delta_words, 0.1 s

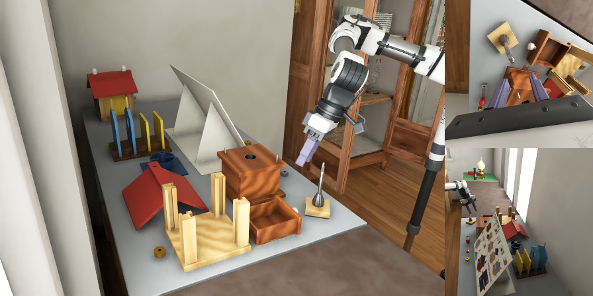R 206 388 771, -36 93 0, -50 -19 -84, 43. Base. Camera 1288, 0 42 91, 100 0 0

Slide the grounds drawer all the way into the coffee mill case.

R left 3 near 18 tipaway 9 ccw 15 tipright 1
